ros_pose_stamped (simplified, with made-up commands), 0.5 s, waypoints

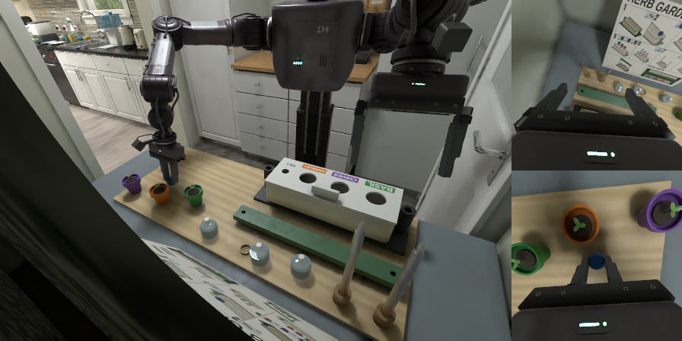R 550 -366 54, 17 -4 -98, -19 -98 0, 30. L 698 228 326, 45 1 -89, 1 -100 0, 110. Base. Camera 1050 148 549, -74 -31 -60, -34 94 -6
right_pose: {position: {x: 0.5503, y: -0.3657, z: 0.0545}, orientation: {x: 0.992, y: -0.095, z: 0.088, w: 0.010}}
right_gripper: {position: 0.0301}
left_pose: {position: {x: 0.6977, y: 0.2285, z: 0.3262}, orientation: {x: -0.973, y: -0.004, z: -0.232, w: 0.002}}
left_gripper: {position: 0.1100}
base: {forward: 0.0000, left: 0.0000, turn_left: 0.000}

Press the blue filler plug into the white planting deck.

right_pose: {position: {x: 0.5310, y: -0.2709, z: 0.1126}, orientation: {x: 0.996, y: -0.007, z: 0.088, w: 0.000}}
right_gripper: {position: 0.0003}
left_pose: {position: {x: 0.6973, y: 0.2292, z: 0.3264}, orientation: {x: -0.973, y: -0.004, z: -0.232, w: 0.001}}
